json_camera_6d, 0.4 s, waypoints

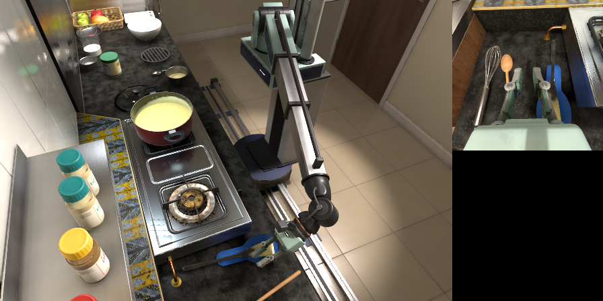R 99 315 881, -77 62 15, -42 -67 62, 20. Base. Camera 996, 1 -68 -73
{"arm": {"position": [0.099, 0.315, 0.881], "rotation": [-0.481, -0.418, -0.771, -0.415, -0.666, 0.620], "gripper": 0.020}, "base": [0.000, 0.000, 0.000]}

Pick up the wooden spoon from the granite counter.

{"arm": {"position": [0.215, 0.353, 0.923], "rotation": [-0.267, -0.520, -0.812, -0.530, -0.624, 0.574], "gripper": 0.035}, "base": [0.000, 0.000, 0.000]}
